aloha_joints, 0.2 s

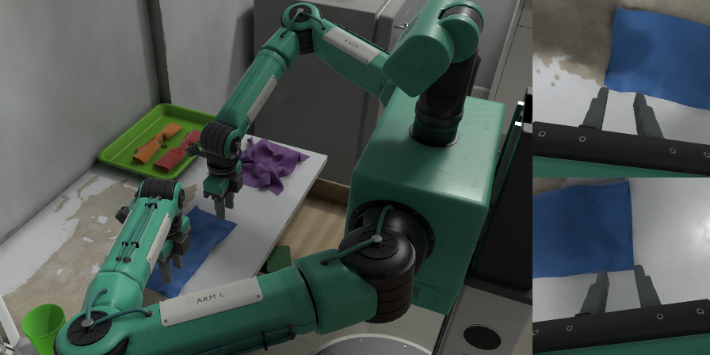R joints 101 25 -115 111 -87 68 -96, 498 -64 811, -1 -1 -100, -1 -100 1, 34. L joints 84 42 -94 114 82 -85 72, 510 161 812, 0 0 -100, 0 -100 0, 34. Torso joints 537. Base. Camera 14 796 1692, 31 -72 -62, -91 -40 1
[1.458, 0.741, -1.638, 1.995, 1.434, -1.476, 1.261, 0.31, 1.763, 0.433, -2.003, 1.935, -1.522, 1.192, -1.678, 0.31, 0.537, 0.000, 0.000, 0.000]

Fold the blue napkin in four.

[1.464, 0.729, -1.639, 1.969, 1.443, -1.475, 1.107, 0.31, 1.768, 0.426, -2.020, 1.932, -1.522, 1.175, -1.677, 0.31, 0.537, 0.000, 0.000, 0.000]
